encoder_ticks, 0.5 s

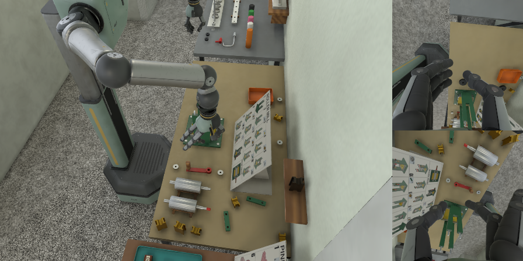R joints 107 50 -126 86 -69 12 -81, 561 -398 332, 0 -1 -100, -91 -42 1, 35, tips 0 -30 145, 23 102 130, 0 22 146, -23 101 130. L joints 108 73 -121 124 -76 -3 -41, 391 366 324, 0 -1 -100, 100 0 0, 20, tips 0 20 145, 23 -18 147, 0 -18 147, -23 -18 147. Torso joints 924. Base. Camera 661 -1095 1277, -13 61 -78, 99 15 -5
3267,2621,620,3024,1264,2186,1132,35,0,-30,145,23,102,130,0,22,146,-23,101,130,3276,2882,675,3464,1188,2014,1586,20,0,20,145,23,-18,147,0,-18,147,-23,-18,147,924,0,0,2048

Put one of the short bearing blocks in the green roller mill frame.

3280,2614,601,3017,1272,2200,1114,38,0,-29,145,23,102,130,0,27,146,-23,103,129,3279,2883,676,3465,1186,2015,1587,20,0,20,145,23,-18,147,0,-18,147,-23,-17,147,923,0,0,2048
